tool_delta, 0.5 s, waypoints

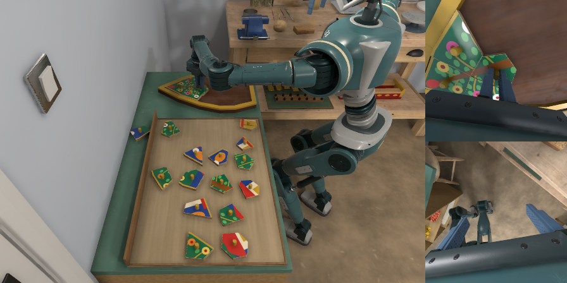R 494 511 1410, 0 100 0, 69 0 72, 110. L -58 754 1119, -1 100 0, 87 1 -49, 11. Base. Camera 801, 0 71 71, 100 0 0

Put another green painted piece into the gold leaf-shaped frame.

R500500500 L500500500500500500517 B500500500
